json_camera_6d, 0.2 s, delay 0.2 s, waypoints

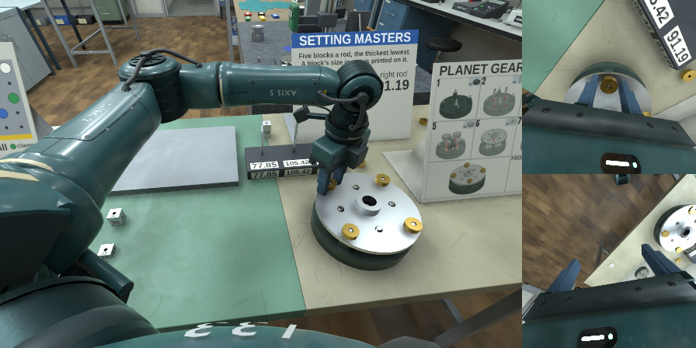R 430 32 131, 0 73 69, -86 -35 37, 110. L 143 19 517, 0 72 69, 76 -45 47, 38. Base. Head 30 43. Camera 447, 0 -73 -69
{"right": {"position": [0.430, 0.032, 0.131], "rotation": [-0.508, 0.591, -0.627, -0.862, -0.348, 0.369], "gripper": 0.110}, "left": {"position": [0.143, 0.019, 0.517], "rotation": [-0.646, -0.526, 0.552, 0.763, -0.446, 0.468], "gripper": 0.038}, "base": [0.000, 0.000, 0.000], "head": [0.532, 0.756]}

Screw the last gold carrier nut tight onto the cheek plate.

{"right": {"position": [0.430, 0.032, 0.131], "rotation": [-0.508, 0.591, -0.627, -0.862, -0.348, 0.369], "gripper": 0.110}, "left": {"position": [0.144, 0.020, 0.518], "rotation": [-0.966, -0.182, 0.186, 0.260, -0.665, 0.700], "gripper": 0.019}, "base": [0.000, 0.000, 0.000], "head": [0.531, 0.755]}
